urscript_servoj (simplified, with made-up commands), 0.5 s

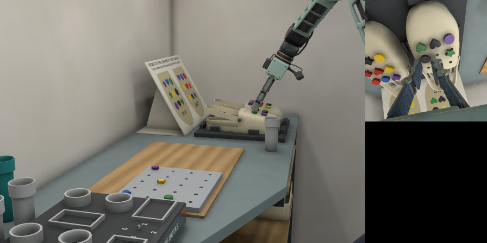R joints 40 24 -17 101 41 47 -81, 444 -388 111, 46 0 -89, 0 100 0, 22. Torso joints 234. Base. Camera 258 1241 401, 27 -94 -21, -96 -28 0
servoj([0.6961, 0.4119, -0.3006, 1.7671, 0.7232, 0.8160, -1.4179])
rq_move(215)
set_torso([0.234])
set_base([0.000, 0.000, 0.0000])

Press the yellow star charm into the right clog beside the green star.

servoj([0.6819, 0.3807, -0.3127, 1.7601, 0.6925, 0.8459, -1.3791])
rq_move(199)
